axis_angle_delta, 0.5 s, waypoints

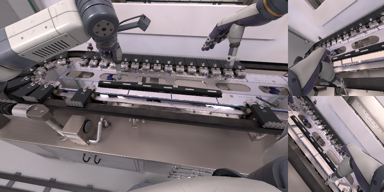R 406 -327 290, 0 0 -100, 100 0 0, 96, tips 15 -12 123, 21 106 124, 4 106 125, -13 107 122, -28 104 102. L 521 -6 216, 0 0 -100, -100 0 0, 72, tips 15 12 123, 15 -106 124, 6 -44 74, -10 -40 66, -21 -39 60. Base. Camera 127 -19 460, 66 -16 -73, -23 -97 0

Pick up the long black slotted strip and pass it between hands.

right position: 0.0 0.0 0.0; rotation: -0.09 -0.99 -0.05 0.1
left position: 0.0 0.0 0.0; rotation: 0.93 0.35 0.05 0.1; gripper: 7.2; thumb: 0.0 0.0 0.0; index: 0.0 0.0 0.0; middle: 0.0 0.0 0.0; ring: 0.0 0.0 0.0; little: 0.0 0.0 0.0
base: -1.7 -4.5 10.7
